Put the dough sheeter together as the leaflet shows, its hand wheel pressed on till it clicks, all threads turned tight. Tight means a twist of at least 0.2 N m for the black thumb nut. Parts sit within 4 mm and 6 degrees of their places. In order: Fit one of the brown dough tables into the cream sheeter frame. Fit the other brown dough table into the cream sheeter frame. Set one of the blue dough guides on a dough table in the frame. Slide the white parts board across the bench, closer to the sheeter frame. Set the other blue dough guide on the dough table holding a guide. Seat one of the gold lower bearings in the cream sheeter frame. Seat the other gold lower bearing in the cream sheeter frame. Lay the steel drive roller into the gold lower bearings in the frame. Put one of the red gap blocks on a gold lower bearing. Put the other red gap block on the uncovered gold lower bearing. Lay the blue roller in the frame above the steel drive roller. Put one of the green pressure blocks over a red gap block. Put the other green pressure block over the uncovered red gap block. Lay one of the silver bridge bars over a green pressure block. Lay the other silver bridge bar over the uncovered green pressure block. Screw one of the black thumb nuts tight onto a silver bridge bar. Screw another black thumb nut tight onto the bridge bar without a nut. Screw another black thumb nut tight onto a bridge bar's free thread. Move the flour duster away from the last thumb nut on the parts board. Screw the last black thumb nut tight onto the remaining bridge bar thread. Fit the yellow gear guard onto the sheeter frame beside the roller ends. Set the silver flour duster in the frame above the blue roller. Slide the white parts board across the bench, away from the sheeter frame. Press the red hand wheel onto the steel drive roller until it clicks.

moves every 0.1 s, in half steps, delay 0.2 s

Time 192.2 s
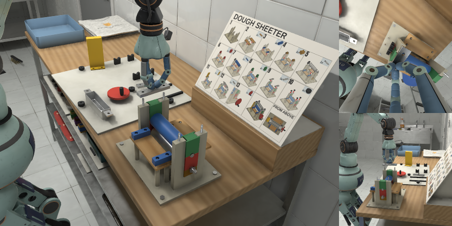C534 R493607443503600500552498415002t500492646i508505646m492505646e408519453

R503510499501500503500
R500510500
R500510500
R500510500
R500510500
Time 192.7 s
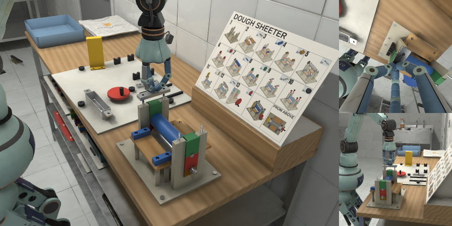C534 R493610443501600500552500415002t500492646i508505646m492505646e410520453

R500510500
R500510500
R500508500
R500508500
R500510500
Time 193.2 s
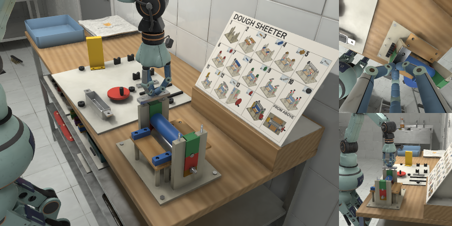C534 R493613443501600500552500415002t500492646i508505646m492505646e411520453

R500510500
R500510500
R500510500
R500508500
hold
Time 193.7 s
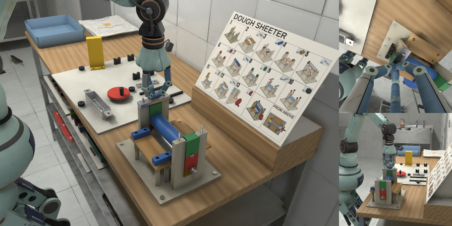C534 R493616443501600500552500415002t500492646i508505646m492505646e412521453

R500498500
hold
R500500500
hold
hold
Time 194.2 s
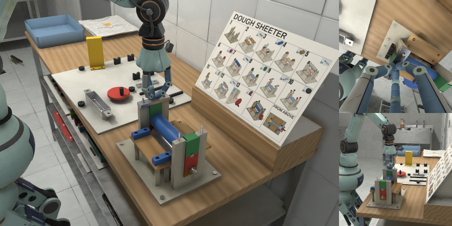C534 R493616443501600500552500415003t500492646i509505646m492505646e412521453

hold
Rt500507497i492496496m508495495
Rt500501500i499500500m501499500
Rt500498500i502501500m498501500
Rt500496500i503501500m497502500
Ri502501499
hold
Rt500498500
Ri501501501
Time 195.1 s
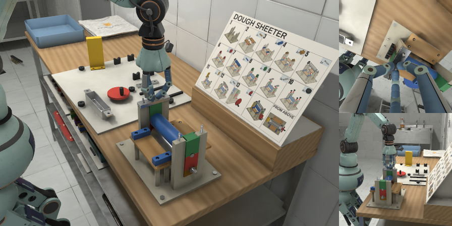C534 R493616443501600500552500415010t500487647i511506646m488507646e412521453

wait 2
R499482502m499500500
R499464504
R498460512500498500500
R498466523500494500500
R496482544500488500500
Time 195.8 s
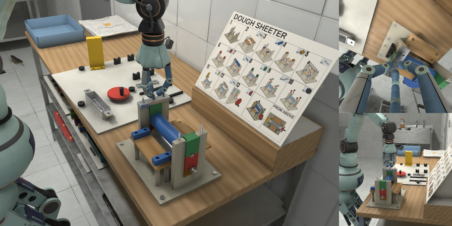C534 R493610444501600500552499415013t500486647i512507647m487507646e410520453

R493500564500482500500
R490522588500474500500
R488538605500470500500
R488548615502468501500
R488550615502468501500
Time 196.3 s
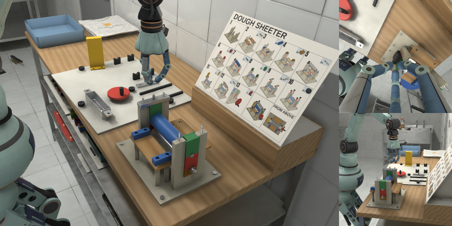C534 R491611461502600500566499425013t500486647i512507647m487507646e409519459

R488552615500468500500
R487554613500468500500
R486556615502466501500
R488554613502468501500
R488556615503468499500
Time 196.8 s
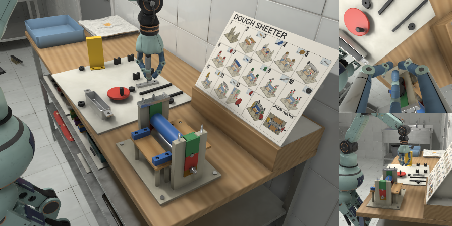C534 R487625492501600500585499448013t500486647i512507647m487507646e413524471

R488556615503468499500
R488556615500468500500
R487554611500468500500
R487550606503470499500
R488546598503472499500
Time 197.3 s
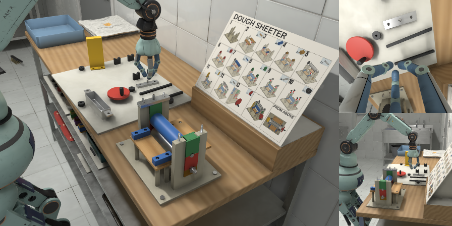C534 R484640524501600500597499476013t500486647i512507647m487507646e420536487

R493536573502478501500
R497526548502486501500
R498512523
R499502508501498498500
hold
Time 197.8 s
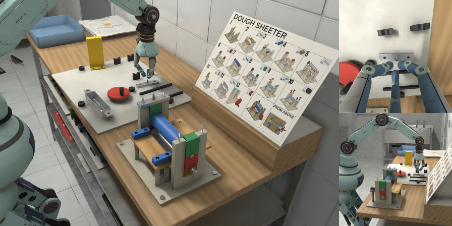C534 R482650544500600500600500496013t500486647i512507647m487507646e422545497

hold
hold
hold
R499516497
R500532496
R501534496
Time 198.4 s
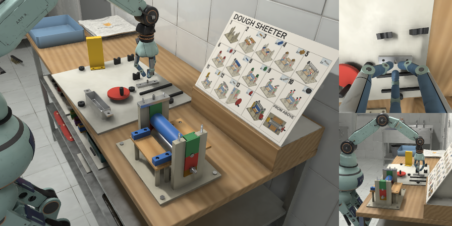C534 R482651544501600501600499496013t500486647i512507647m487507646e422545497

R503524499502500501500
R500514500
hold
hold
Rt500505500i496497500m504498500
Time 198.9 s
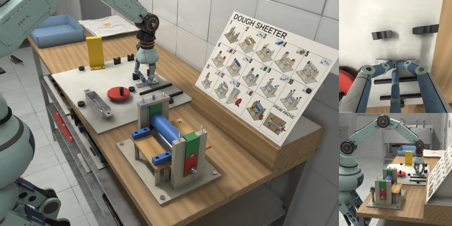C534 R482657544501600501600500496013t500486647i512507647m487507646e424548498

hold
Rt500505500i496497500
Rt500500499i499500500m504498500
Rt500500499m504498500
Rt500502499i498498499m501500500
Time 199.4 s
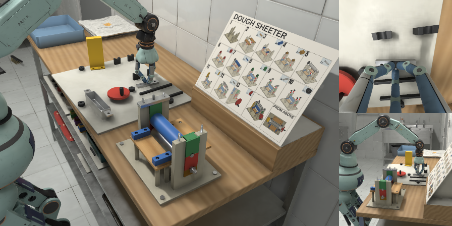C534 R482657544501600501600499496006t500489647i510506647m492505647e424548498

Rt500507497i491495495m505497496
Rt500511495i486492492m510494493
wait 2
R500480500i488492493m510494494
R501460496
R504446484
R508438467499500502500i488491492m511494493
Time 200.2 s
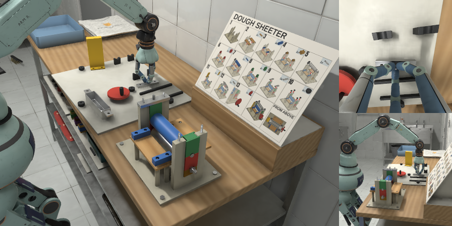C534 R482655544501600501600499496003t500491646i509506647m492504646e423546497

R514432441t500511495i486490491m513493492
R522432416499502502500t500512494i484490490m514492491
R526436399t500513493i483489489m515492490
R526442392499500502500
R527446390499500504500i484489489
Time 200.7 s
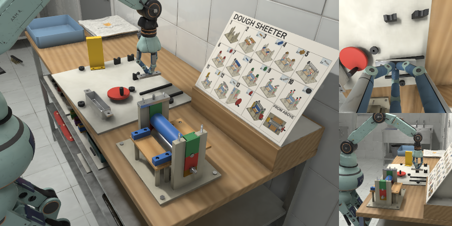C534 R486638529500600501600500496003t500491646i509505647m492504646e420535485

R530446389
R529448387
R529450387499500502500
R529450387499500504500
R531450387
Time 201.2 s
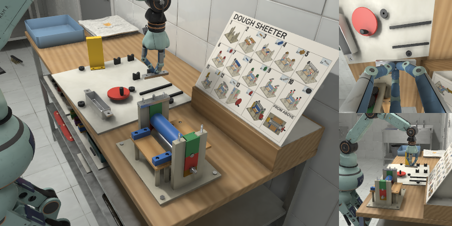C534 R493623498498600501600502496002t500491646i509505647m492504646e418528471

R530452389
R528454389
R529454385499500502500
R532458384
R532464384498498499500
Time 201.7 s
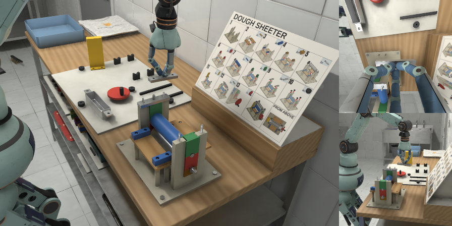C534 R501610467496600501600504496002t500491646i509505647m493504646e420527459

R529470385499496497500
R531470381499496497500
R531476381501496498500
R532480379501496496500
R531484381500496496500
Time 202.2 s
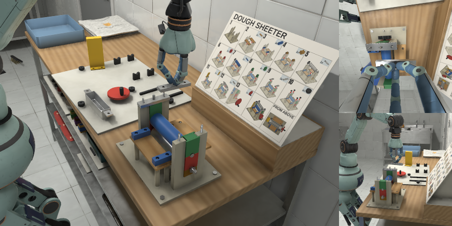C534 R509601435497600501600503498002t500491646i509505647m493504646e427532446

R529492391499496497500
R524506411499498497500
R517520434499498497500
R511530459
R505536481
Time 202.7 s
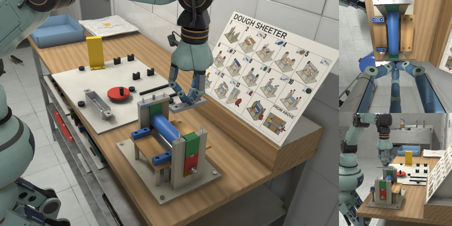C534 R517599406499600502600501501002t500491646i509505647m493504646e435545431

R502536494
R500522500
hold
hold
hold
